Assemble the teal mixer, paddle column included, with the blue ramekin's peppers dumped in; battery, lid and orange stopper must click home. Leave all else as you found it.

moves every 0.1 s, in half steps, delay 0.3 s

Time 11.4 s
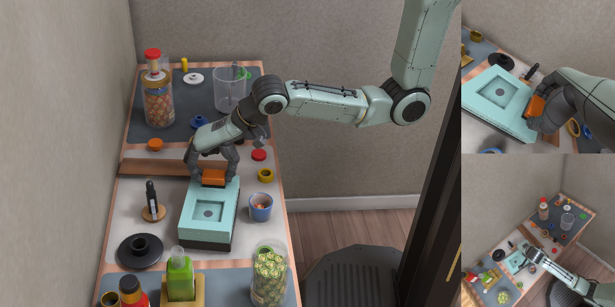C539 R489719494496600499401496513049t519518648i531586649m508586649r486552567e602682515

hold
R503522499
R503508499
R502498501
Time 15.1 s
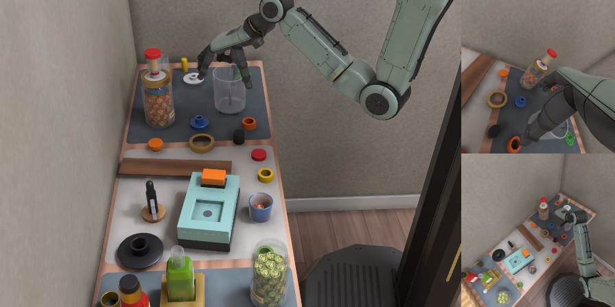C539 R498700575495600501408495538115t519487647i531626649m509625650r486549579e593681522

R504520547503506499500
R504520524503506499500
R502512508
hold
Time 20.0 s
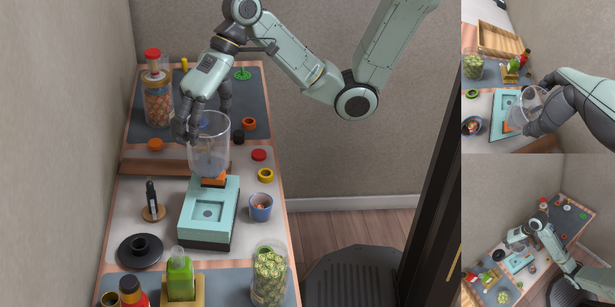C539 R488680487497600497435496424092t520502649i531613650m508613650r486552567e573678515

R497538475499480502500
R500528488497488501500
R500514496
R501504498500498500500
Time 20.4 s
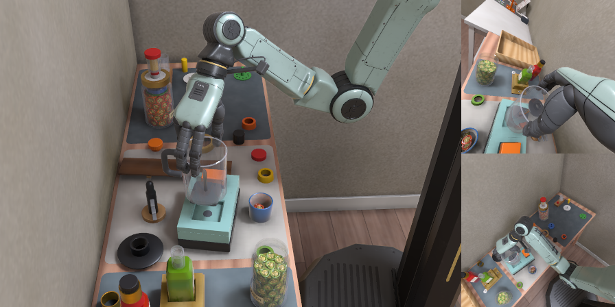C539 R486686472498600496454496411092t520502649i531613650m508613650r486552567e569676512

hold
hold
hold
R502508501501502503500
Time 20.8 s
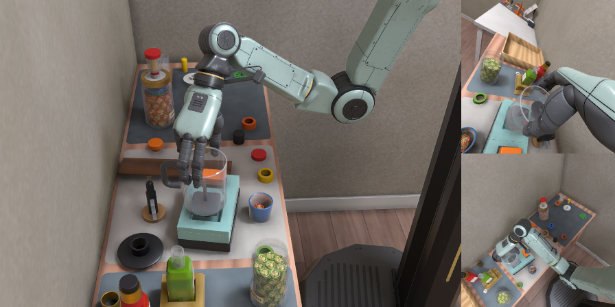C539 R486690470498600495460495409092t520502649i531613650m508613650r486552567e569677511

R503520502502504504500
R503524502502502501500
R502524501
R500522500
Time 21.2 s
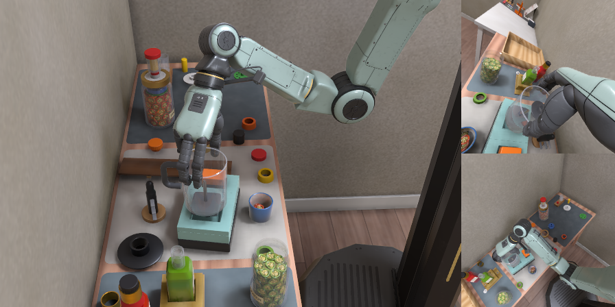C539 R486691470497600496459495409092t520502649i531613650m508613650r486552567e570677511

R500520500
R500512500
hold
hold
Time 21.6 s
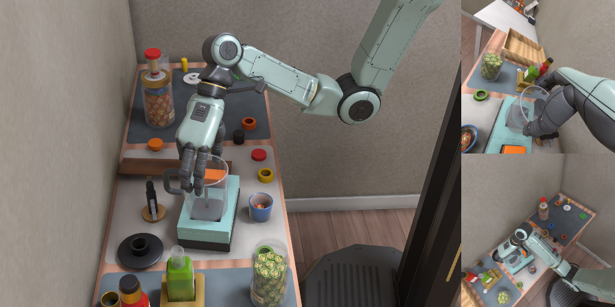C539 R487697471497600496458496409092t520502649i531613650m508613650r486552567e573678512

Rt501522500i499489501m500488500
R501504503t500501500i500500501m500500501
Rt500499500i500501500m500501500
R502502501
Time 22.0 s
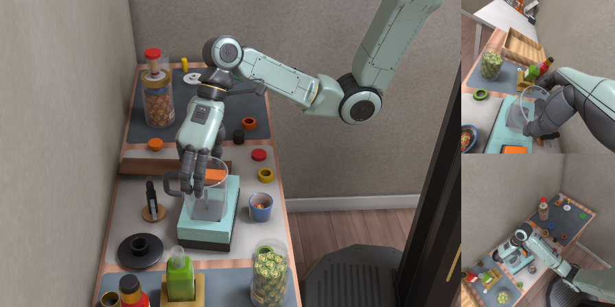C539 R487697470497600497459496409092t519502649i531613650m509613650r486552567e574678512

R500500500t500500501i500501500m500501500
R500496500m500501500
R500482500t500496500i500504500m500505500r500500501
R500470500t500491499i500508500m500508500r500498506
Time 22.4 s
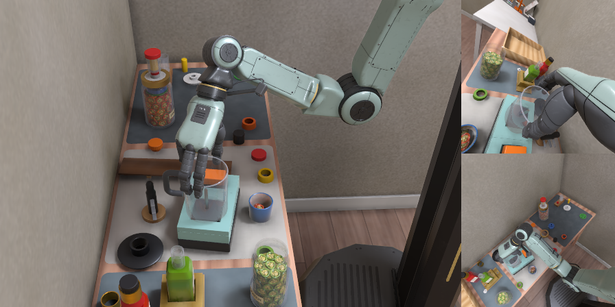C539 R487698471497600496458495409097t519499649i531614650m508615650r486552567e574678512

R500466500t500489498i499508499m500509500r500497508
R500470500i499505499r500497508
R500482500t500497499r500499506
Ri500501500r500500504
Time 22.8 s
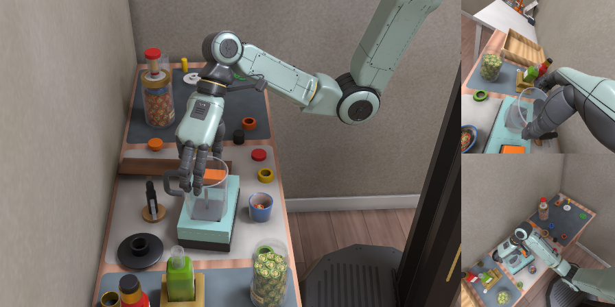C539 R487694471497600496458495409107t519494649i531620650m509620650r486551569e572677512

Rr500500503
hold
hold
hold
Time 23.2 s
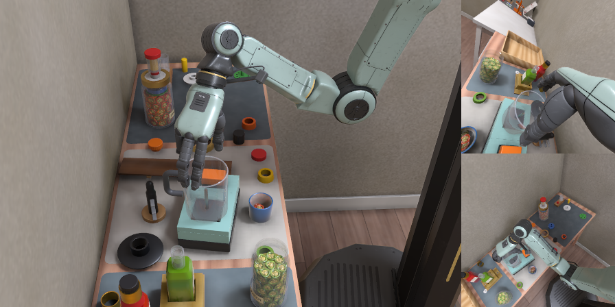C539 R487690471497600496458495409115t520487647i531625649m509626650r487548578e570677511

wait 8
R487492506500504500500t500508502i500495501m500497500
R472486515500510500500t500512502i500491501m500493500
R450484528497518501500t500513501i500490500m500490500
R431490535497524501500t500511500i500490500m500490500
R418510534496530502500t500509500i500490500m500490500
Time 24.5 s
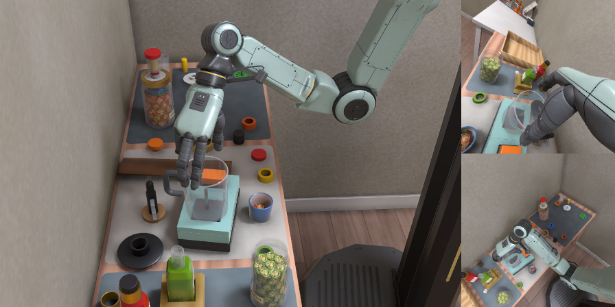C539 R486689471497600496457495410115t520489648i531624650m509625650r487548580e570677511

R414530529498536503500t500509500i500490500m500489500
R418546529498538503500t500510500i500490500m500489500
R428556528497538505500t500510500i500490500m500489500
R442562525497534505500t500509500i500489500m500489500
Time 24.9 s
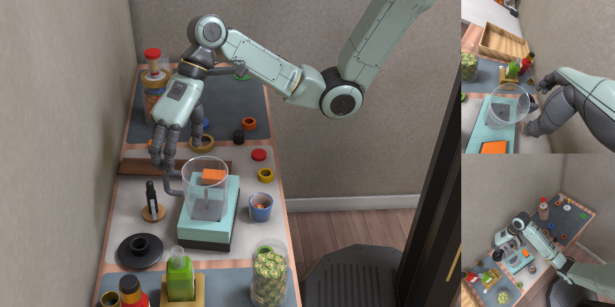C539 R472688478496600495442493419087t520504649i530610650m509613650r487548580e563674513

R458562521498530503500t500508500i500496500m500489500
R475550513500522504500t500501500i500496500m500495500
R490534505500514504500t500502500i500496500m500496500
R497518501t500501499i500498499m500498499
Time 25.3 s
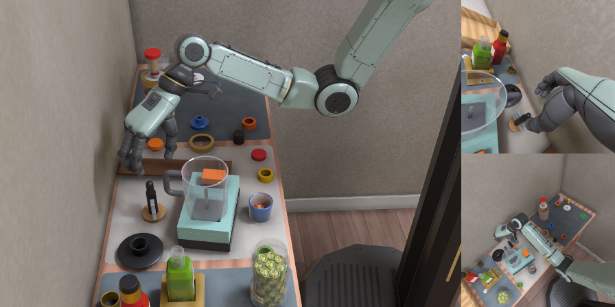C539 R455700484493600494423491437062t520516649i530596650m508598650r487548580e561673513

Rt500511498i500495499m500493498r500501498
Rt500501500i500499500m500499500r500501500
Rt500505500i500497500m500498500r500500499
Rt500496501i500501501m500503501r500499501
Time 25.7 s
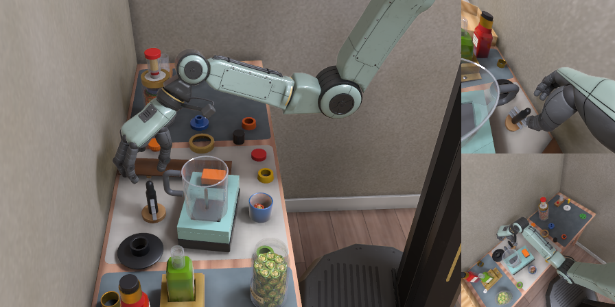C539 R452708486491599494416489447052t520520649i530591650m508591650r487548580e563674513

Ri500501500
Rr500500501
hold
R502502501t500503500i500498500m500498500
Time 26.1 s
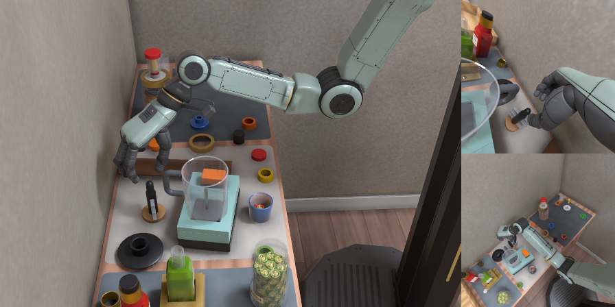C539 R452708485491599494416489447046t520524649i530589650m508589650r487548579e563674513

R503510499t500506500i500496500m500495500
R504520498t500506500i500496500m500495500
R504530498t500505500i500496500m500495500
R503536499t500505500i500496500m500495500
R503530499500502500500t500505500i500496500m500495500
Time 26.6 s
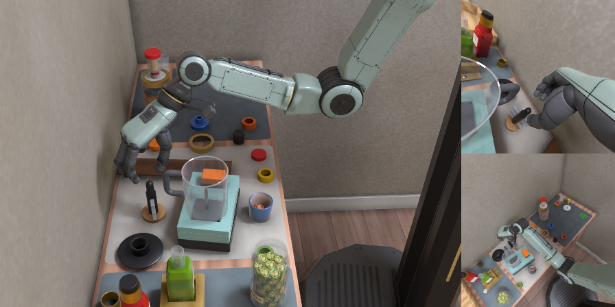C539 R452709485491599494416489447044t520525649i530588650m508588650r487548580e564674513

R501520498t500505500i500496500m500495500
R500510500500500500500t500505500i500496500m500495500
Rt499505500i500496500m500495500
Rt499505500i500496500m500495500
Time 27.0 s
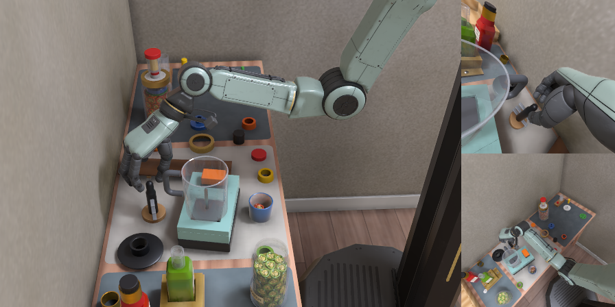C539 R453715485491599494416489447032t520531649i530583650m508582650r487548580e565675513

Rt500505500i500496500m500495500
Rt500505500i500496500m500495500
Rt500505500i500496500m500495500
Rt500503500i500496500m500495500
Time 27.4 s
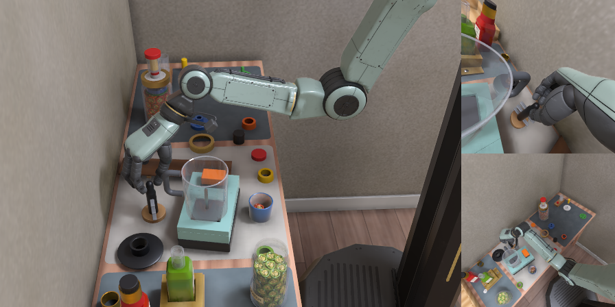C539 R453717485491599494416489447020t519537649i530578650m508575650r487548580e566675513

Rt500500499i500496500m500500499
Ri500495500
Ri500495500
R500496500t500505499i500500499m500497500
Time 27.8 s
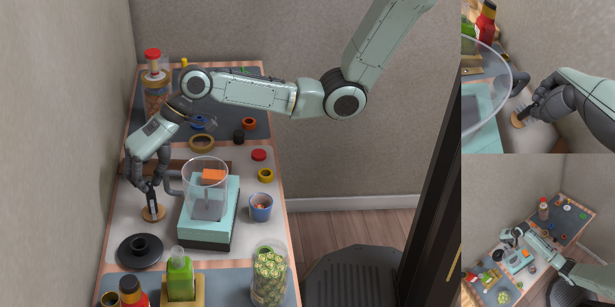C539 R453717485491599494416489447012t520541650i530573650m509571651r487548580e565675513

R500484500t501510498i500500499m499496499r500500497
R500468500t501508498r500500496
R500444504t501507498i499498499
R498426511t500507498i499496499m500496499r500500497
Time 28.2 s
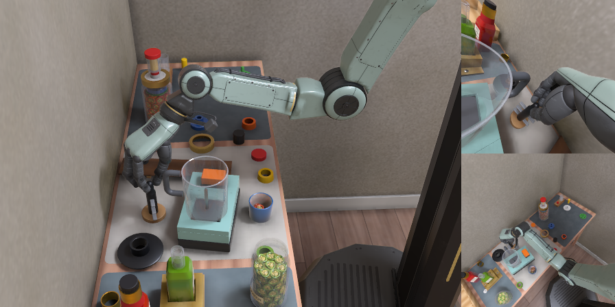C539 R453716485491599494416489447012t519539649i531570650m508571650r487548580e565675513

R504412519502500501500t500508498r500500497
R515406526504500500500t500509498i499495499m500495498r500500497
R526402523t500510497r500501497
R536404513503500499500t500511497r500501497
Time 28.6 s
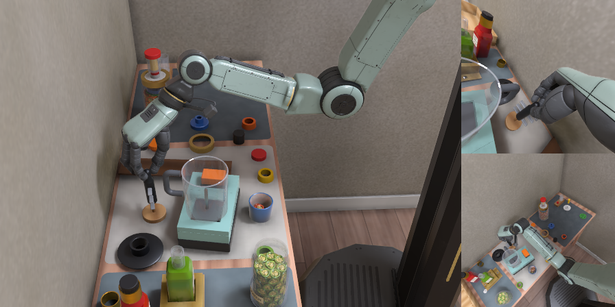C539 R452705486491599494416489447010t520542649i531571650m508570650r487548576e563674513

R547408501m500495498r500501497
R552414488r500501497
R557424469
R562436454498500499500
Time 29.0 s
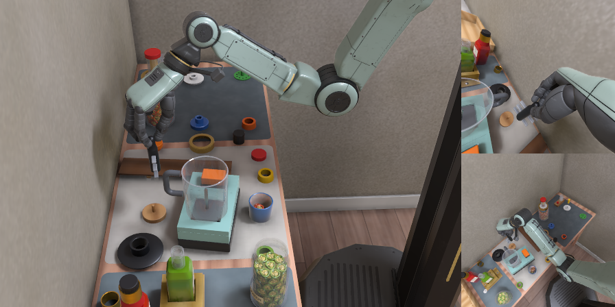C539 R458684491489599497416489447009t520542649i530571650m508570650r487549571e561673514

R569450442497500498500r500502499
R572468437
R569502439498498496500
R559534447498498496500
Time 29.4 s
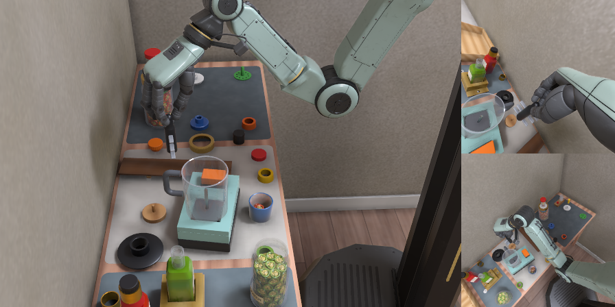C539 R470668485489599497416489447009t520542649i530571650m508570650r486550569e561673512

R533558469
R511566490498500499500
R501556498
R500536500
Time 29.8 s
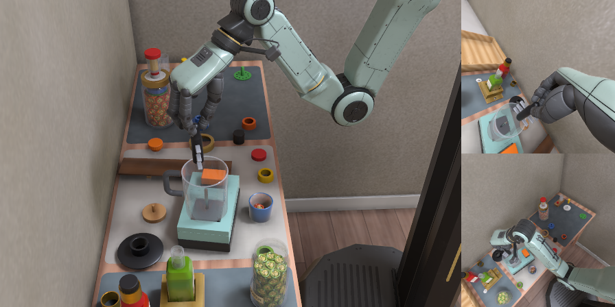C539 R485667472490599495416489447009t520542649i530571650m508570650r486552568e570676508

R500516500
hold
hold
hold
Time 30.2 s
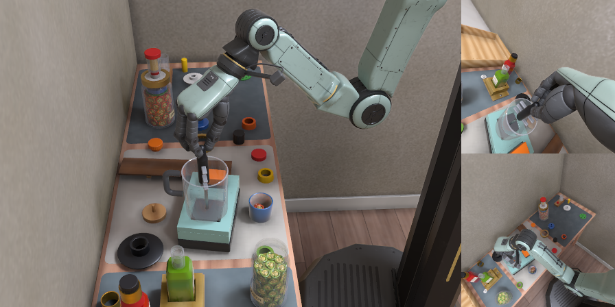C539 R486679471491599494416490447009t520542649i530571650m508570650r486552568e579679510

hold
R503512499
R503526499
R503530499499500502500
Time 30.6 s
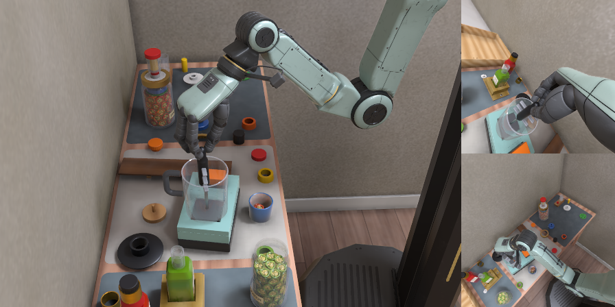C539 R486679471491599494416489447009t520542649i530571650m508570650r486552568e579679510

R502526501
R502526501
R500530500
R500534500
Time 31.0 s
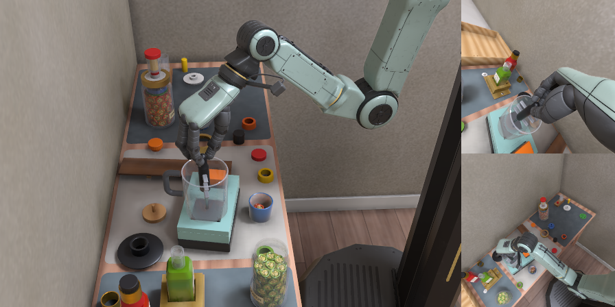C539 R486685471490599494416489447009t520542649i530571650m508570650r486552568e583680510

R500536500
R500536500
R500534500
R502530501
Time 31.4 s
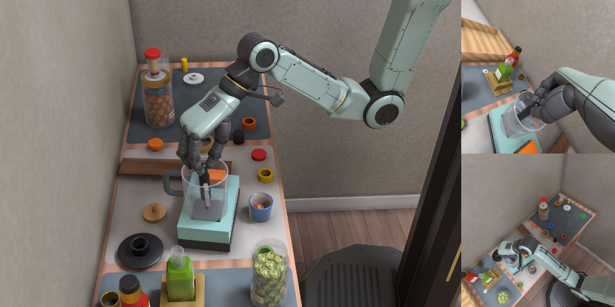C539 R486692471490599494416489447009t520542649i530571650m508570650r486552568e587681511

R502526501
R500514500
Rt499510497i499495498m500494497
hold
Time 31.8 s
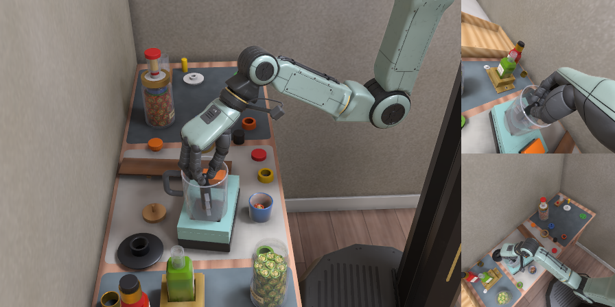C539 R487699471490599494416489447009t520542649i530571650m508570650r486552568e591681512

hold
Rt500505499i500498500m500497499
Rt501500500i500500501m500500501
Rt500499500i500501500m500501500
hold
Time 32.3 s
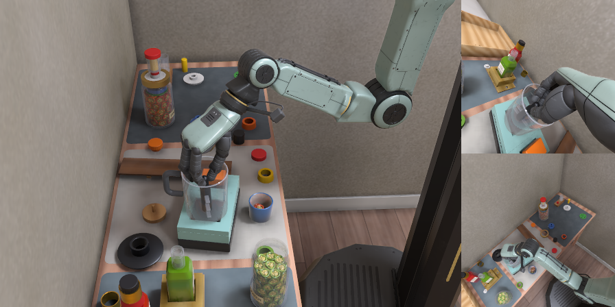C539 R486700471490599494416488447010t519542649i530571650m508570650r486552568e592681513

R500500500t500500499i500501499m500501499
Rt500499500i500502500m500502500
Rt500495500i500506500m500506500r500500501
R500496500t500495500i500507500m500507500r500498505
R498488499i500503500m500507500r500499506
R497480501r500499506
R497464501t499497500i500498500m500505501r500499506
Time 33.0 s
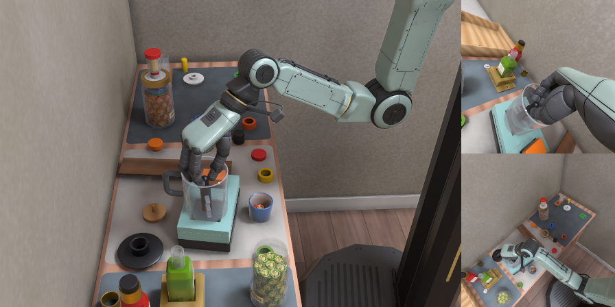C539 R487700471490599494416488447015t520539649i531574650m508573649r486552568e592681513

R500454500t500499500i500499500r500498505
R500460500m500499501r500498504
R500472500t500501500m500497500
R500486500
